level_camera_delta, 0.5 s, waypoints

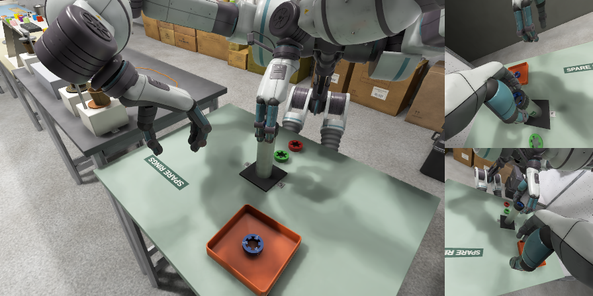R -110 327 442, 0 100 0, 95 0 31, 56, tips 22 19 153, 30 96 155, 6 96 155. L 106 370 565, -1 100 2, 29 -1 96, 62, tips 21 -17 154, 30 -99 155, 6 -99 155. Camera 544, -2 61 79, 100 3 0

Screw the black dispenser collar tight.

R501501498500499500501t500500500i500500500m500500500 L502501499499403497490t500496500i500504500m500506500
